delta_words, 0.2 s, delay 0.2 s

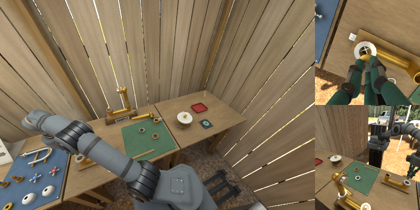R -505 640 295, 0 100 0, -2 0 100, 15. Base. Camera 810, 0 66 75, 100 0 0

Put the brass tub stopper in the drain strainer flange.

R left 3 down 8 near 2 tipaway 0 close 5 B500500500
